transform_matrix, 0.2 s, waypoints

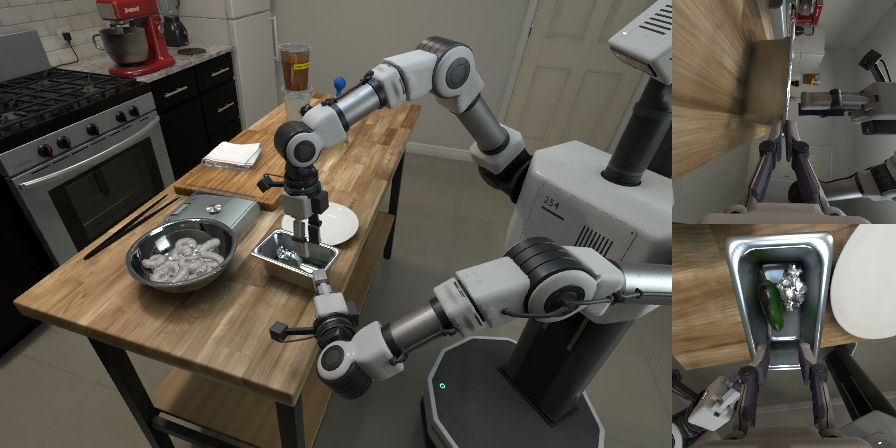R 628 -236 99, -5 6 -100, -81 -58 0, 37. L 637 -164 65, -25 -96 -9, -2 -9 100, 3. Camera 860 332 596, -37 -72 -59, -89 45 2
right matrix: 0.582 -0.812 -0.045 0.628 -0.810 -0.584 0.058 -0.236 -0.074 0.003 -0.997 0.099; gripper: 0.037
left matrix: 0.968 -0.021 -0.249 0.637 -0.250 -0.085 -0.964 -0.164 -0.001 0.996 -0.088 0.065; gripper: 0.003

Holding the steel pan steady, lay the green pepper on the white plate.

right matrix: 0.582 -0.812 -0.045 0.628 -0.810 -0.584 0.058 -0.236 -0.073 0.002 -0.997 0.096
left matrix: 0.969 -0.025 -0.246 0.637 -0.247 -0.099 -0.964 -0.165 0.000 0.995 -0.102 0.063; gripper: 0.000
